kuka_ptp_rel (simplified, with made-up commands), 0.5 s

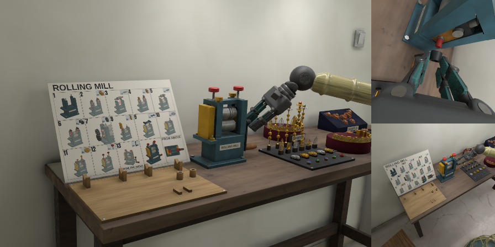R joints 146 102 42 114 86 56 129, 664 -591 117, 66 22 -72, 72 -47 52, 25. Torso joints 543. Base. Camera 369 740 400, 37 -90 -22, -92 -39 4

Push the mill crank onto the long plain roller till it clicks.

PTP_REL {A1 0.01, A2 -0.08, A3 0.09, A4 0.34, A5 -0.22, A6 0.12, A7 0.45}
GRIP(0.0)
